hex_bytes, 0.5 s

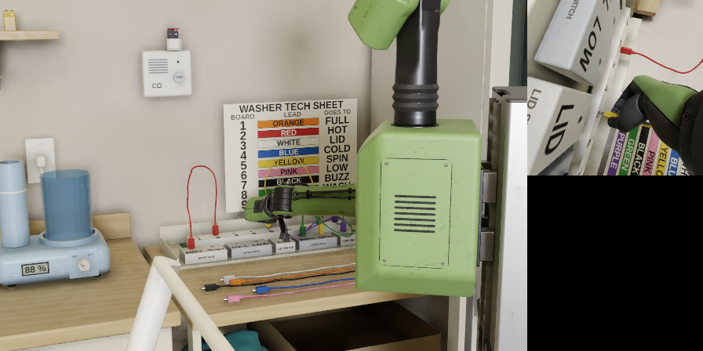R 3 479 1871, 29 42 86, -95 -1 32, 2, tips 15 35 124, 16 58 125, 7 45 63, -10 43 56. Base. Camera 542, 0 19 98, 100 1 0

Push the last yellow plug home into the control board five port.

8527E08407BC80D7D1FFF82090976C83B6FE75D8007F28098007F87FE800800800
